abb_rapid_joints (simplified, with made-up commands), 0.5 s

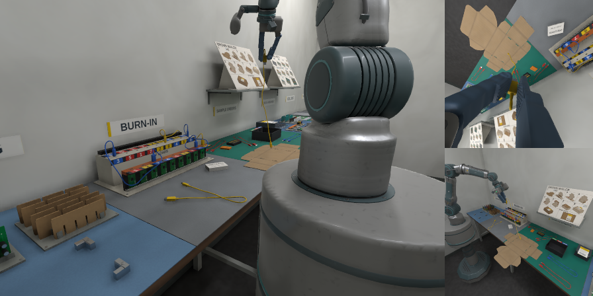R joints 50 16 88 -4 53 16, 423 -487 1270, 21 -34 -92, 90 44 4, 14. Torso joints 244. Base. Camera -19 468 1177, 54 -80 -27, -83 -56 0
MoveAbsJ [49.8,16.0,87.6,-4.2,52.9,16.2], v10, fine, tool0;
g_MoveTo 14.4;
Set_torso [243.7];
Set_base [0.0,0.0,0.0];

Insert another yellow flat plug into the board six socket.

MoveAbsJ [47.6,12.1,108.1,4.6,36.4,-1.9], v300, fine, tool0;
g_MoveTo 0.0;
Set_base [0.0,0.1,0.0];
